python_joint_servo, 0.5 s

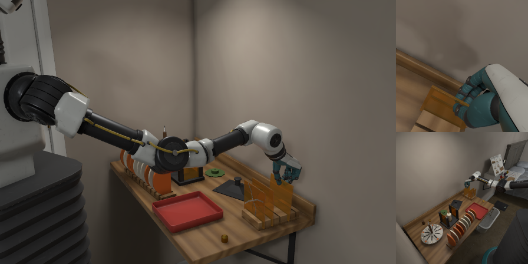R joints 44 37 49 30 -60 11, 581 -591 130, 9 15 -99, 85 -52 0, 0, tips 16 41 123, 21 56 123, 3 56 122, -10 40 66, -22 39 60. Torso joints 387. Base. Camera -528 -952 666, 81 50 -30, 53 -85 -1
arm.servo_j([0.772, 0.653, 0.864, 0.519, -1.053, 0.188])
arm.gripper.move(0.000)
arm.move_thumb(0.016, 0.041, 0.123)
arm.move_index(0.021, 0.056, 0.123)
arm.move_middle(0.003, 0.056, 0.122)
arm.move_ring(-0.010, 0.040, 0.066)
arm.move_little(-0.022, 0.039, 0.060)
torso.move(0.387)
base.move(0.000, 0.000, 0.000)

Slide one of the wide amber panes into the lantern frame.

arm.servo_j([0.776, 0.674, 0.938, 0.519, -1.128, 0.218])
arm.move_thumb(0.018, 0.055, 0.117)
arm.move_index(0.020, 0.049, 0.120)
arm.move_middle(0.004, 0.050, 0.119)
arm.move_ring(-0.010, 0.040, 0.067)
arm.move_little(-0.021, 0.039, 0.060)
